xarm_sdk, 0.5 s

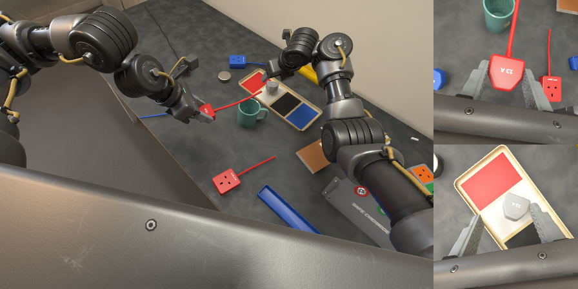R 725 -75 104, 43 16 -89, 49 -87 8, 68. L 444 121 189, 34 -49 -80, -82 -57 0, 48. Base. Camera 114 14 627, 47 10 -88, 21 -98 0
right.set_servo_cartesian([725.3, -74.5, 104.3, 174.9, -27.0, 31.5])
right.set_gripper_position(525)
left.set_servo_cartesian([444.3, 120.7, 188.6, 179.9, -36.6, -55.0])
left.set_gripper_position(370)
base.move(0.0, 0.0, 0.0)

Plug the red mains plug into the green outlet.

right.set_servo_cartesian([711.7, -69.7, 112.7, 166.8, -27.3, 55.7])
right.set_gripper_position(649)
left.set_servo_cartesian([482.3, 115.5, 200.4, 180.2, -37.4, -35.6])
left.set_gripper_position(273)
base.move(-0.1, 0.0, 0.0)
